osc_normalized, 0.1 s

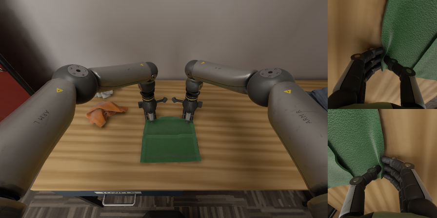R 626 -131 799, -9 2 -100, 97 -21 -10, 4, tips 0 -11 146, 23 8 147, 0 10 147, -23 8 147. L 625 72 799, -8 -2 -100, -97 -23 9, 4, tips 0 12 146, 23 -7 147, 0 -10 147, -23 -8 147. Base. Head 0 49. Camera 133 0 1446, 66 0 -75, 0 -100 0

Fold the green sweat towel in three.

[0.000, 0.000, 0.000, 0.000, 0.000, 0.000, 1.00, 0.000, 0.000, 0.000, 0.000, -0.008, 0.000, 0.000, -0.008, -0.004, 0.000, -0.008, 0.001, 0.000, 0.000, 0.000, 0.000, 0.000, 0.000, 1.00, 0.000, 0.000, 0.000, 0.000, 0.009, -0.006, 0.000, 0.007, -0.004, 0.000, 0.014, -0.006, 0.000, 0.000, 0.000, 0.000, 0.000]
